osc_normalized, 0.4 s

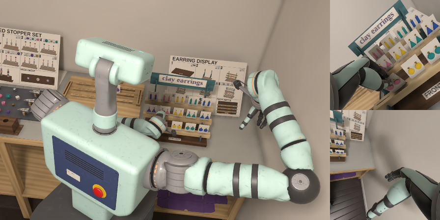R 358 -352 422, -23 13 -96, 84 -48 -26, 81, tips 13 -10 103, 18 89 104, 3 90 105. L 495 34 114, 44 6 -90, -80 -43 -42, 0, tips 12 -34 104, 18 -43 105, 3 -44 104. Base. Camera -461 -389 1089, 69 30 -65, 49 -87 11

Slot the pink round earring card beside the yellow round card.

[0.000, 0.000, 0.000, 0.000, 0.000, 0.000, -1.00, 0.000, 0.000, 0.000, 0.000, 0.000, 0.000, 0.000, 0.000, 0.000, 0.077, 0.057, 0.003, -0.164, 0.391, 0.002, 1.00, 0.000, 0.000, 0.000, 0.000, 0.000, 0.000, 0.000, 0.000, 0.000, 0.000, 0.000, 0.000]
